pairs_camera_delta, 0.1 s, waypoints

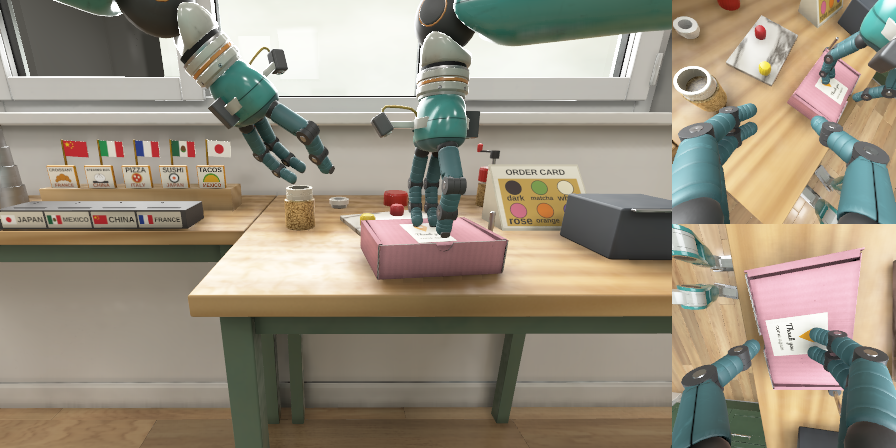R 126 -6 401, -1 99 16, -2 -16 99, 54, tips 0 -36 145, 12 36 146, -12 35 146. L -40 -78 427, 60 63 49, 61 5 -79, 60, tips 0 39 145, 12 -38 147, -12 -38 146. Base. Head 8 16. Camera 174, 0 -96 -28

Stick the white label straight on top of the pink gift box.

R: position x=+0 y=+5 z=-35 rotation rx=+2.3 ry=-3.5 rz=-1.1 grip=-11 thumb thumb_x=+0 thumb_y=+5 thumb_z=+0 index index_x=+0 index_y=-7 index_z=+0 middle middle_x=+0 middle_y=-5 middle_z=+0 | L: position x=-1 y=-1 z=-1 rotation rx=-0.2 ry=+0.0 rz=+0.4 grip=-1 thumb thumb_x=+0 thumb_y=+0 thumb_z=+0 index index_x=+0 index_y=+0 index_z=+0 middle middle_x=+0 middle_y=+0 middle_z=+0 | head pan=-0.8 tilt=+0.1
